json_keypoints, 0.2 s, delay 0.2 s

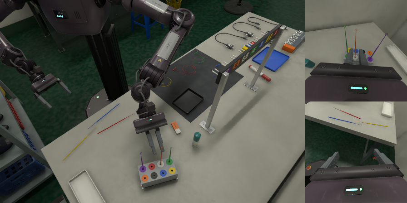R 397 -54 54, 38 70 -61, 92 -34 19, 110. L 630 465 137, 77 39 -50, 45 -89 0, 17. Camera 900 518 772, -60 -13 -79, -15 99 -5
{"right": {"points": [351.8, -138.2, 126.7, 337.1, -32.6, 41.5, 457.1, -76.2, 66.0]}, "left": {"points": [537.3, 418.2, 197.2, 638.4, 448.4, 137.0, 621.5, 481.8, 137.1]}}

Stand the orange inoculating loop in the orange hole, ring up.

{"right": {"points": [352.7, -138.0, 126.1, 338.1, -32.4, 40.9, 458.1, -76.1, 65.4]}, "left": {"points": [560.3, 429.6, 182.2, 657.8, 467.6, 122.5, 648.6, 485.8, 122.6]}}
